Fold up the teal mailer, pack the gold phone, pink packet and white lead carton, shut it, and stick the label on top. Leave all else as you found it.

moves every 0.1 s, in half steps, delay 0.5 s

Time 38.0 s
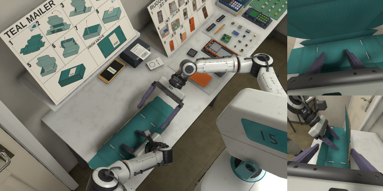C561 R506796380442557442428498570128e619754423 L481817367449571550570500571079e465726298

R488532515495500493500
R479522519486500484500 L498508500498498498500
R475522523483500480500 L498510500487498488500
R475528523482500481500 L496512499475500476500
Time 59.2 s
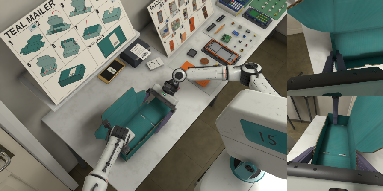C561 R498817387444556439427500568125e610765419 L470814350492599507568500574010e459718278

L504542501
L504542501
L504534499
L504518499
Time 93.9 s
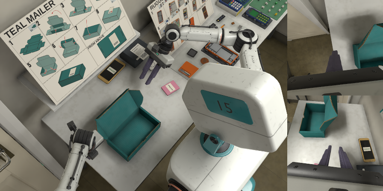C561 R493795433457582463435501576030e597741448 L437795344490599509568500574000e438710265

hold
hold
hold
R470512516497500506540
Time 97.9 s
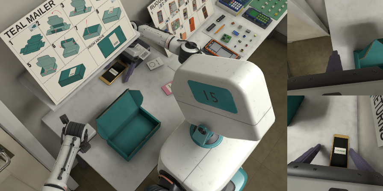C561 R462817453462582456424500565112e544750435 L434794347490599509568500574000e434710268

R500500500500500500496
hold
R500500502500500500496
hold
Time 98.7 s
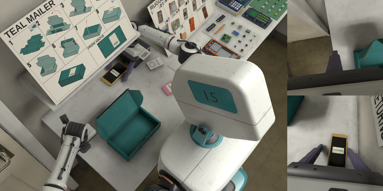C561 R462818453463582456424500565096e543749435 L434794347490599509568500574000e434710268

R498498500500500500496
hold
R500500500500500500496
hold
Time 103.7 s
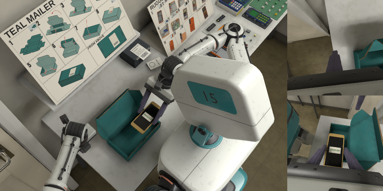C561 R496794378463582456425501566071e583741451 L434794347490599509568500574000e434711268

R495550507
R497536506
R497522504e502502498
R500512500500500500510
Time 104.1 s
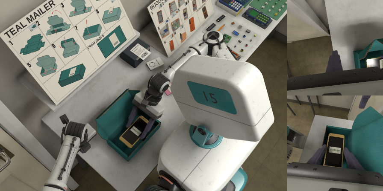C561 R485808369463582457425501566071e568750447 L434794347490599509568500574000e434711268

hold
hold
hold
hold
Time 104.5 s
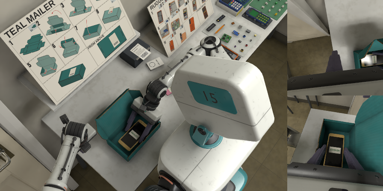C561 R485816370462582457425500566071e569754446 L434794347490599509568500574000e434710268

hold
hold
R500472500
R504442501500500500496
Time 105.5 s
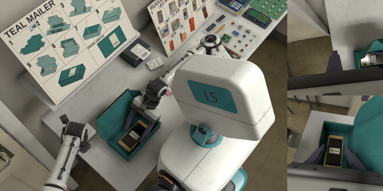C561 R486806371461582458426499567081e570748448 L434794347490599509568500574000e434710268

R530412534507504495500e526442503
R533416539509506495500
R541424544509508493500
R546432551511508491500
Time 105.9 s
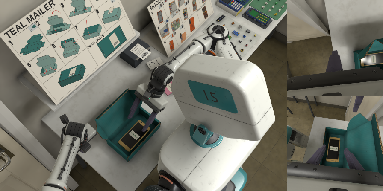C561 R491785377461585463428497569073e574736450 L434795347490599509568500574000e434710268

R554458562514508488500
R559488568514510484500
R557522570514510484500
R552552567512508483500
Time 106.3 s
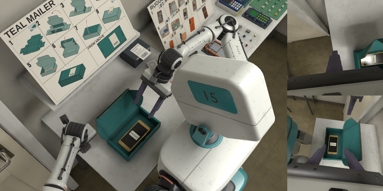C561 R499767386463588471431495573073e581724451 L434794347490599509568500574000e434710268

R544572562510508483500e540518499
R541580558510508483500
R535580553510506485500
R529582552508506485500
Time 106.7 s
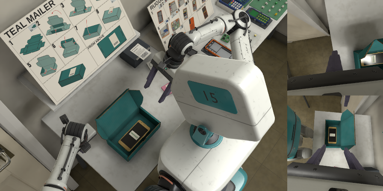C561 R509762398469593481436494576073e591721451 L434794347490599509568500574000e434710268

R527582552508506485500
R525582552508504487500
R525582552508504487500
R523582552508504487500
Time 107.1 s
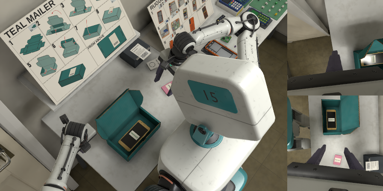C561 R520779412481598490440496580073e600726451 L434794347490599509568500574000e434710268

R521582553506504487500
R519576551506504487500e498518500
R512546532e496508499
R505514511502502498500e498502500
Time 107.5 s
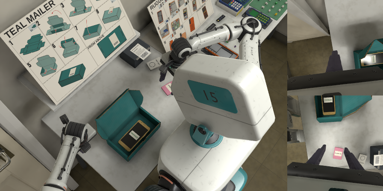C561 R526797424491600496442498581073e603733450 L434794347490599509568500574000e434710268

R502500502e498500500
R500498500
hold
hold
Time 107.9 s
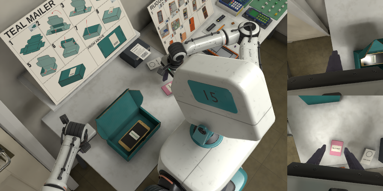C561 R529812434500600499444500583073e603737450 L434794347490599509568500574000e434709268

hold
R498498498
hold
hold
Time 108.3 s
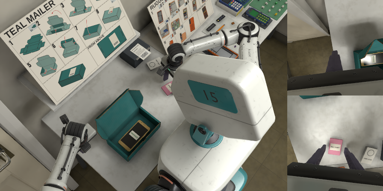C561 R530813434500600500445500583073e603737450 L434794347490599509568500574000e434710268

R500500500
hold
R502510502
R503524504500500498500
R503530504
R500526502
R500518500
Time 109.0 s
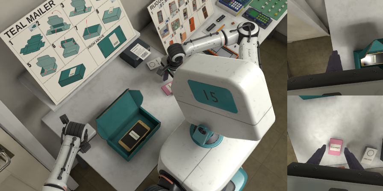C561 R529812433500600500444500583073e602737450 L434794347490599509568500574000e434710268

R502512498
R500508500
hold
hold
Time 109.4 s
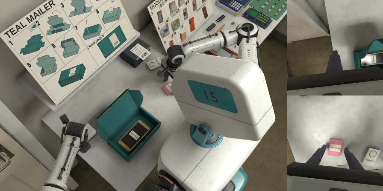C561 R530817434501600500445500583073e602739450 L434794347490599509568500574000e434710268

R500500500500500500497
R500500500500500500496
hold
hold
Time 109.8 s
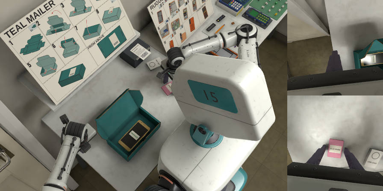C561 R530819434501600500445500583073e602739450 L434794347490599509568500574000e434710268

R500500500500500500497
hold
R500500500500500500497
hold
R500500500500500500497
hold
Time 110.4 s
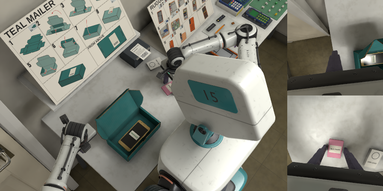C561 R530819434501600500445500583066e602739450 L434794347490599509568500574000e434710268

R500500500500500500497
hold
R500500500500500500497
hold
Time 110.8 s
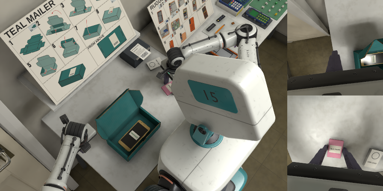C561 R530819434501600500444500583060e602739450 L434794347490599509568500574000e434710268

R500498500
R500492500
R500482500
R500472500
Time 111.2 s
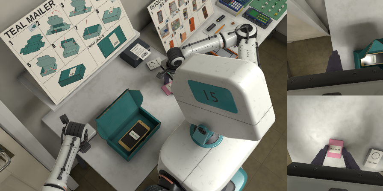C561 R530819434501600500444500583055e602739450 L434794347490599509568500574000e434710268

R500466500
R500476500
hold
hold
hold
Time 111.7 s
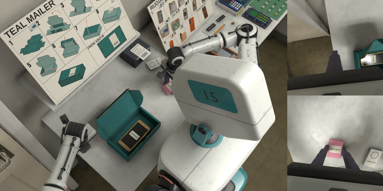C561 R530817434500600500445500583055e602738450 L434794347490599509568500574000e434710268

hold
R488472470500496500500
R474442440500490500500
R465432427500488500500e440472508
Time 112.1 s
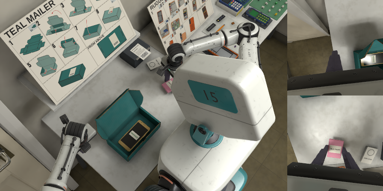C561 R530813434501600500445500583055e603737450 L434794347490599509568500574000e434710268

R464436425500490500500
R461440426500492500500
R457444426500492500500
R454450423498492500500
R452454423498492500500e409472484
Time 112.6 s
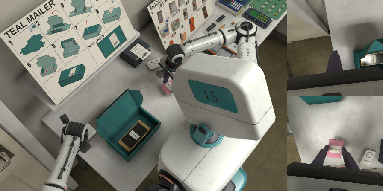C561 R526805426500600500441500580055e595734451 L434794347490599509568500574000e434710268

R448462420500490500500e406470477
R446472420500490500500e402476467
R444492420498492500500e406486461
R444514422498492502500
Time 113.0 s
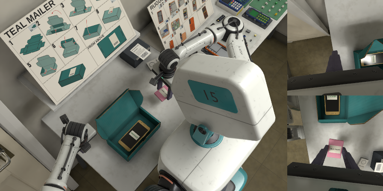C561 R517792409500600501436499576055e577729451 L434794347490599509568500574000e434710268

R450544437500492502500
R458570454500492502500
R471592474498492500500
R483598492498494502500
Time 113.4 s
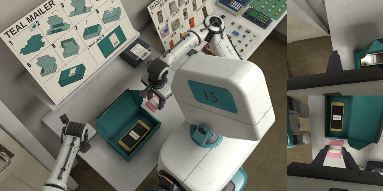C561 R505785390501600501430500571055e556723444 L434794347490599509568500574000e434710268

R492580501
R496556503
R496540503
R496532503
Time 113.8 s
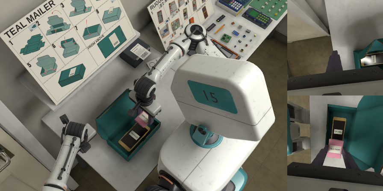C561 R496796379501600501426500568055e543730437 L434794347490599509568500574000e434710268

R498524502
R500516500500500500509
hold
hold
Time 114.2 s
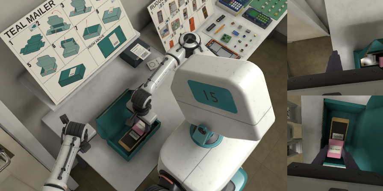C561 R494812379500600500425500566055e543738436 L434794347490599509568500574000e434710268

R500498500
hold
hold
hold
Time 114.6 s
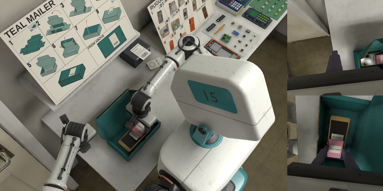C561 R494816380500600500425500566055e542740436 L434794347490599509568500574000e434710268

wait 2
R502472500
R504440501e503460506
R509416509499504506500
R515406520498508514500
R524404531498512516500
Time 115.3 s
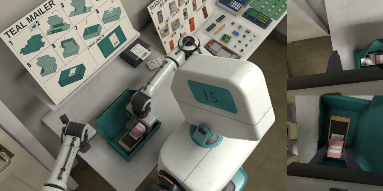C561 R494816379500600500425500566064e542740436 L434794347490599509568500574000e434710268

R529408540498512516500
R534414551496514514500
R540424562496514514500
R549442573496514512500
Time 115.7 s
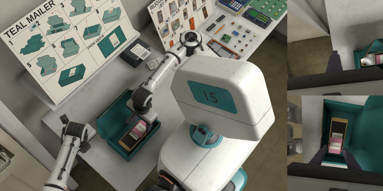C561 R495802381497600500427498568064e547731440 L434794347490599509568500574000e434710268

R552462582497514510500e620496522
R551486588497514506500e621508514
R550506591498512502500e609516502
R546522593500510498500
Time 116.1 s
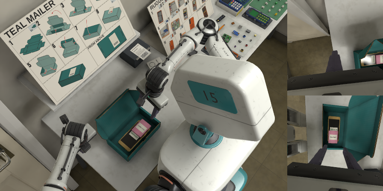C561 R503781393483598498435490576064e566724448 L434794347490599509568500574000e434710268

R540534594501510494500
R534544593501508492500
R528550593503508490500
R520554589504508488500
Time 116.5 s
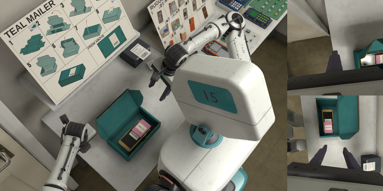C561 R513776409477597498443488581064e593725451 L434794347490599509568500574000e434710268

R514556589504506484500
R506560588504506482500
R498560589507506481500
R490558587507504479500e440506510
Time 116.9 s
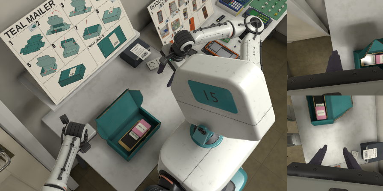C561 R522785432482598499449491585064e606730450 L434794347490599509568500574000e434710268

R480556588507504477500 L498494500498500498500
R466552588509504475500 L493462495489500488500
R461546580509502475500 L489434492482500481500
R474528547506500483500 L493448495488500484500
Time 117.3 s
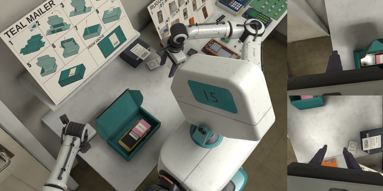C561 R524797448493600502452495587064e602734450 L434794347490599509568500574000e434710268

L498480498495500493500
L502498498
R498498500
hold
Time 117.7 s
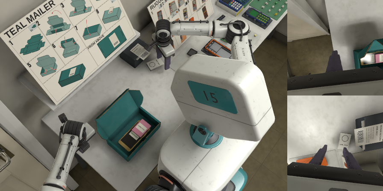C561 R519809468511599506453500588064e583737451 L433789346495600504568500574000e434708270

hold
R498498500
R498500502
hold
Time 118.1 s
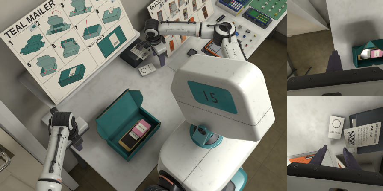C561 R517811471516598508453501588064e579737451 L432784346500600500568500574000e434707271

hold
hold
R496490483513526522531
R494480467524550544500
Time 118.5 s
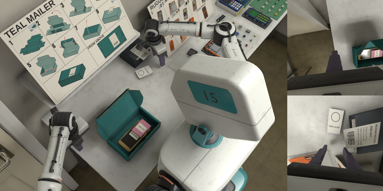C561 R517811472516598508453500588064e579737451 L432784346500600500568500574000e434707271

R495476459523560552500
R489476462517560553500
R482476465511562554500
R480476469507564555500e558506490
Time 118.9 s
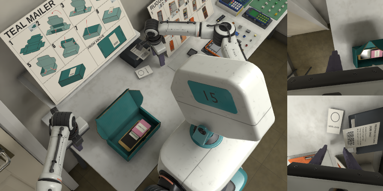C561 R516810469507599513466490593064e583737451 L432785346500600500568500574000e434707271

R475478474501566555500e535504493
R466484479493566552500
R455496486484568544500
R446510495478570531500
